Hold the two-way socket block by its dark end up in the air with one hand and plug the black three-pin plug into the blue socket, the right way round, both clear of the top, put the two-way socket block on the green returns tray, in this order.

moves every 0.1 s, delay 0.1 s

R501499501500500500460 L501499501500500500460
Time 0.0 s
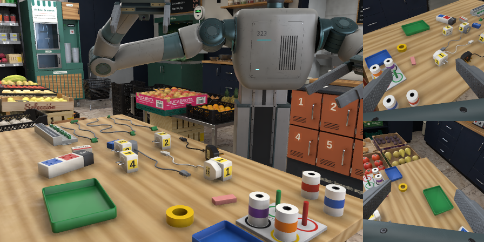C514 R473492479499552415400500501128e427517574 L585533446413549493489494599128e696552491

R496503500501501500460 L496501505500499499460
R487509498501502500460 L489504510500498498463
R474519496503505499487 L476510519501497496500
R461529494504507498500 L464515527502496493500
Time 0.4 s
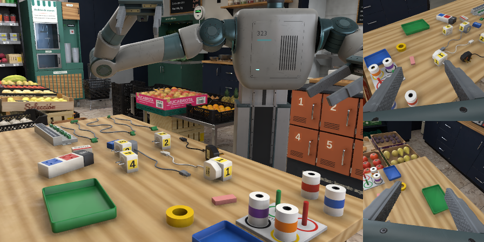C514 R470494479498553415400500503088e428519574 L583534447414551492488494599073e695552490

R453538495505509498500 L456519533502494491500
R451544497506511498500 L452520537502494490500
R454548501507512498500 L451521538502493491500
R458549505507512498500 L451521538502494491500
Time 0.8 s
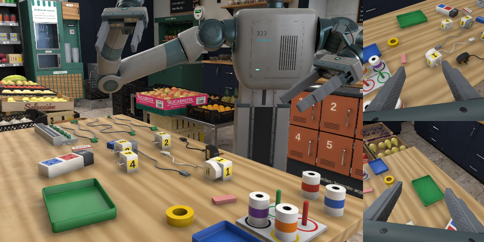C514 R457505477492557418401502511085e432533574 L570540456419558489482494598074e686554487

R462552509507513498500 L452521538502493491500
R466554512507513498500 L452520538502494490500
R470557517508514498500 L452520538502494490500e432505492
R473559521508514498500 L452520538502494490500
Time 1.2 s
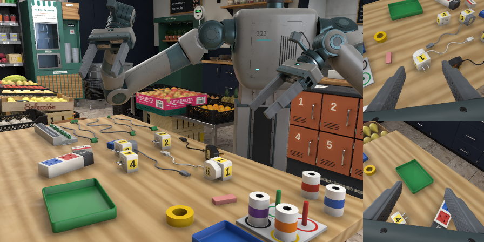C514 R442525479482565426404504527085e438546579 L551548471429568484473494596074e668556483

R476561523509514498500 L452521537502493490500
R478562524509514498500 L453522537502493490500
R480563522509514498500 L456525534502493490500e441492499
R481564519509514498500 L461530529502493490500e451489499
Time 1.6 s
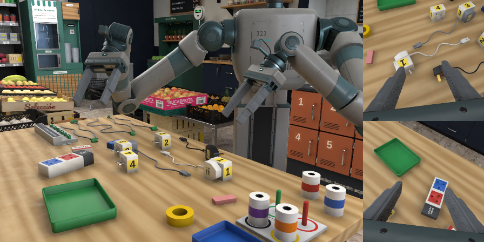C514 R434543486474571435409504540085e445557587 L537555482437575481466495594074e644557482

R483565514509515497500 L468538521502493490500e464484496
R485565509508515497500 L474545513502493490500e472488498
R488558504508513498500e511511506 L482546507502494491500e479496502
R492547500506510498500e500500507 L489540502501495493500
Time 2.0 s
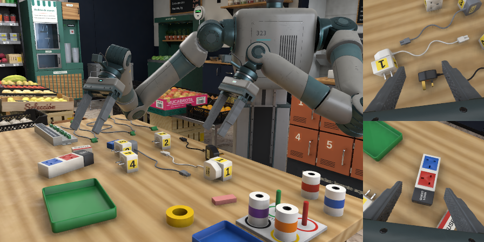C514 R427568491466579449418502557085e453565593 L524569490450584477456498590074e630553482

R495530499504507499500e494493505 L495528501501497495500
R498515500e495494503
Re497497501
L501500501
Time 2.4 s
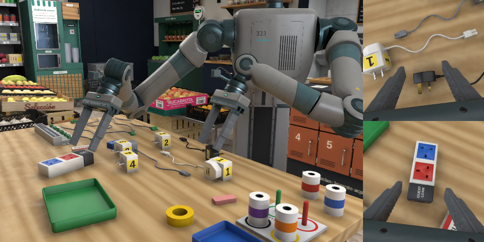C514 R425579491464582455423500563085e453565595 L521578490456587476453500588074e626554484

hold
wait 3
R502498501 L502498501
R502497502
L502498501
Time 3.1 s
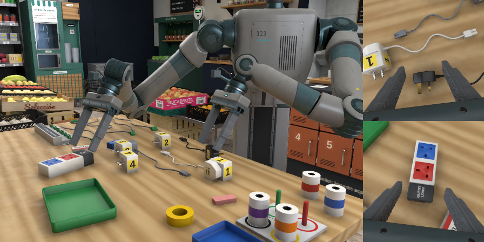C514 R425579491464582455423500563085e452565595 L522578490456587477453500588074e626554484

hold
hold
R501504500 L500503501
R501509499 L500507500500501500500
R501516498 L500512499
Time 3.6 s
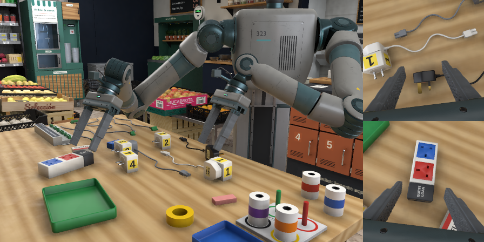C514 R425579491464582455423500563085e452565595 L522578490456587477453500588074e626554484

R500518498 L500514499500502500500
R500518498 L499515499
R500516498 L499513500
R501512499 L499509500
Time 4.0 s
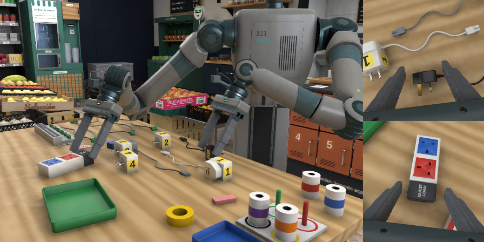C514 R425585490464582456423500563085e455567596 L521583490456587478455500589074e627556484

R501508500 L500506500
R501504500
L501501500
hold
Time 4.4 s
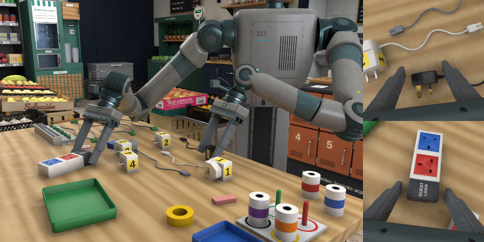C514 R425589489464582455423500563085e456568597 L521586490455587478455500589074e628557485

R501498501500500500460 L501499501500501500460
R501498501500500500460 L501499501500501500460
R501498501500500500460 L501499501500500500460
R501498501500500500460 L501499500500500500490
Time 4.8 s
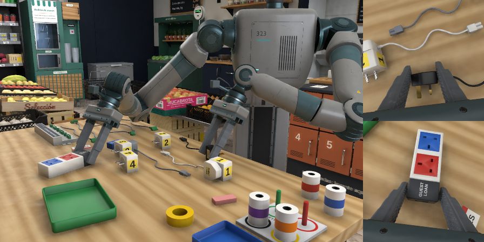C514 R425589489464582456423500563055e456568597 L521586490455587478456500590047e628557485

R501498501500500500490 L501499500500500500490
R501498501500500500490 L501499500500500501490
R501498501500500501490
hold
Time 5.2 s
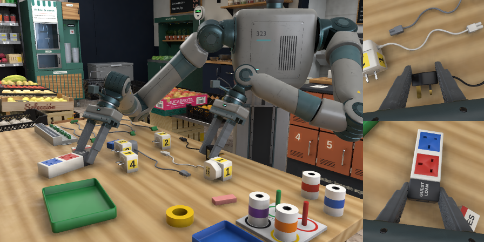C514 R425589489464582456423500563055e456568597 L521586489455587478456500590047e628557485

hold
R501499500500500500500
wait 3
R502488501501502499500 L501494501499500500500
R504476501503504497500 L501487501498501500500
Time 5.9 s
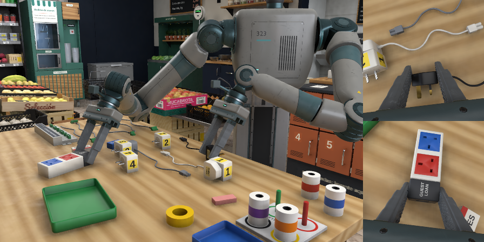C514 R425589489464582456423500563055e456568596 L521586489455586478456499590047e628557485

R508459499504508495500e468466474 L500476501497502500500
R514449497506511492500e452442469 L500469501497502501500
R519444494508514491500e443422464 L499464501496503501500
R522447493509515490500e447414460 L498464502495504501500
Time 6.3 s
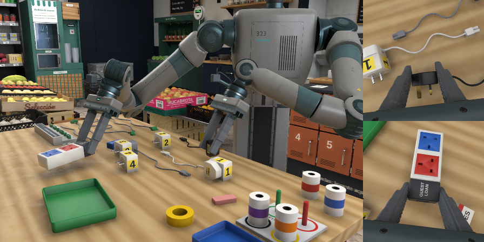C514 R427579489465586462428501569055e447560590 L520580489454586476457502590047e627554483

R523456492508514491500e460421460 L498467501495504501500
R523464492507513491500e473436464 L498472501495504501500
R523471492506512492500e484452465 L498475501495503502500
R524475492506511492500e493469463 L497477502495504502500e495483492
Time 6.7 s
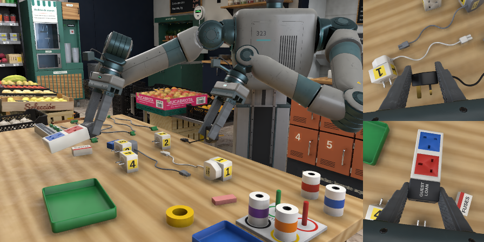C514 R434564485469592476440501580055e432533577 L520569489452584474461506592047e624548480

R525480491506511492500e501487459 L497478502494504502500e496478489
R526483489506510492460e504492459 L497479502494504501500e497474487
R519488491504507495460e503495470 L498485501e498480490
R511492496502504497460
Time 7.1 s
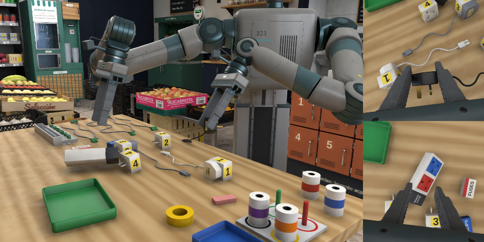C514 R442557482475596486451500587041e431526564 L518562490449581470465512593047e623541477

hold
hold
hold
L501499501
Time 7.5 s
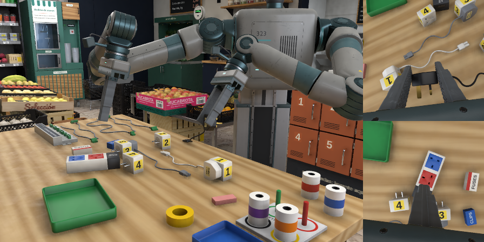C514 R445555481478597489454499589000e431524560 L518560490449581470466513593047e622538476

R502501501500501500540
R504507503500503501540e498496503
R506515505499507502540e496492507
R509526508498511503528e495489510
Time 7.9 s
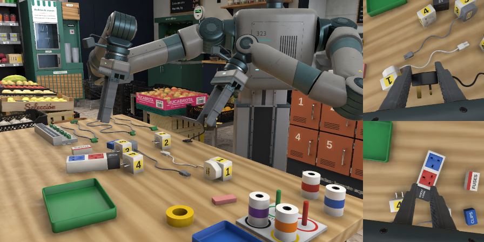C514 R445556481477597489455499589039e431524560 L518560490449581470466513593047e623538476

R512536510498514504500e496491508
R512543510498514504500e498497506
R510543508498511503500
R507537505499507501500
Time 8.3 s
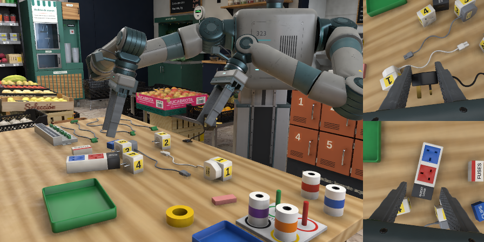C514 R448565483473596491466499594067e430521563 L518560490449581470466513593047e622538476

R504528504
R502516502
hold
hold
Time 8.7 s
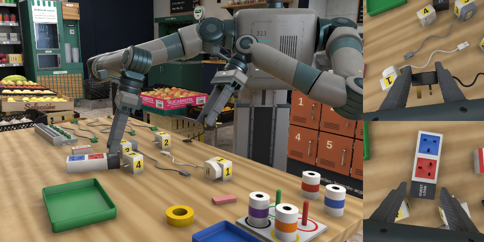C514 R449578484470595493475500597067e430524564 L518560490449581470466513593047e622538476

hold
hold
hold
R501504501
R500510501
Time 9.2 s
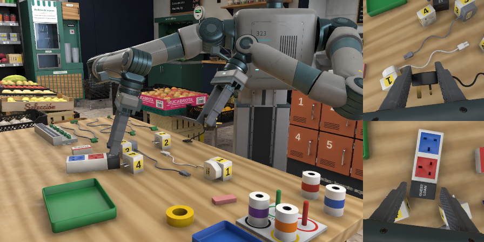C514 R450579484470595492474500597067e430524564 L518560490449581470466513593047e622538476

R500517501
R499520500
R499520501
R499518500
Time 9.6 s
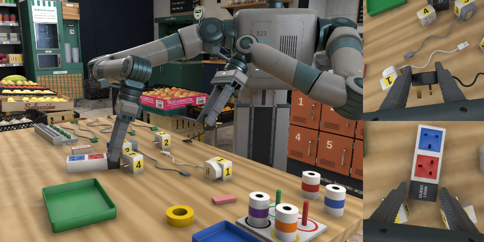C514 R449585484471595493474499597067e430525565 L518560490449581470466513593047e622538476

R500513501499500501500
R500509501
hold
R501501501
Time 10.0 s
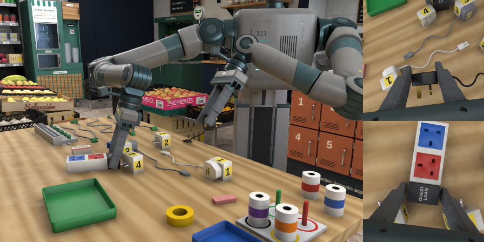C514 R449589484470595492474500597067e431527565 L518560490449581470466513593047e622538476

R501500501
R501499501500500500460
R501499501500500500460
R501499501500500500460
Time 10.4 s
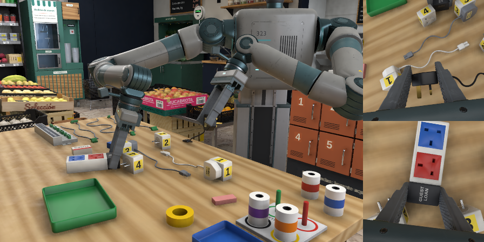C514 R449590484470595492474500597055e431527566 L518560490449581470466513593047e622538476

R501499501500500500490
R501499501500500500490
R501499501500500500490
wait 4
R501488501501502498500 L501496501499500500500
R501476500502504496500 L500492501498501501500
R500457499504506493500 L498485501496502501500
R502444498505508491500e497478482 L497480501495503501500
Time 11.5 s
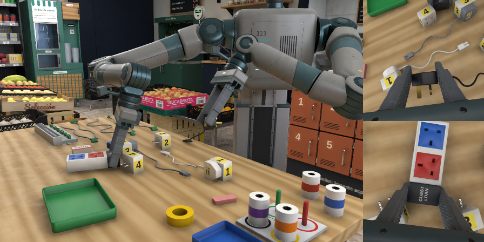C514 R449587484472596493476500597055e431527565 L518559490449580469466514593047e622538476

R505437497506510490500e497471476 L495474501493504502500
R510438494506511489500e498468472 L494470501492505502500
R518442490507512488500e502473467 L493467500491505503500e494469490
R525447487507512487500e505475462 L493466501491505503500e496460488
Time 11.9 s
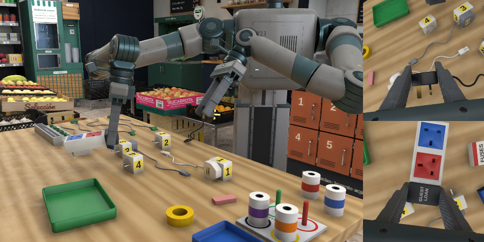C514 R450569483483598502486496599055e430518558 L516552490446577466469520593047e620533474

R534453482508513486500e509477457 L493465501490505503500e496460489
R541458479508513485500e512478455 L494465502491505502500
R548462475508514485500e514476454 L493465502491505502500
R552465472508514484500e516476455 L493465501491505502500
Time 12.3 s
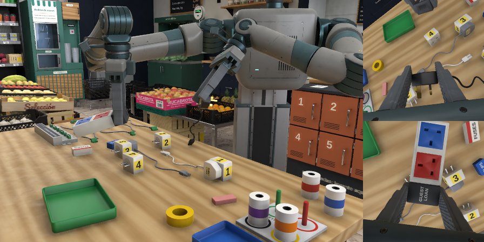C514 R459553477500599512500488599055e432510545 L513541489441571461474529592047e618520471

R554466470509515484500e518471455 L493465501490506503500
R555467469509515484500e519469458 L493465501490506503500
R556466469509515484500e519468462 L493465502490505503500
R556466470508515484500e519470466 L494465502490505503500e495486499
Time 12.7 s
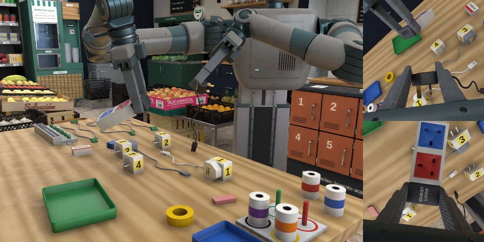C514 R477542467522595521513476596055e437501530 L510529489437565458479538590047e616512469

R554466472508515484500e520478469 L493466502490505503500e496478499
R553466474508516484500 L493467501491505503500
R552466477508516484500 L493469498491505502500
R551466480508515484500 L494473496492505502500
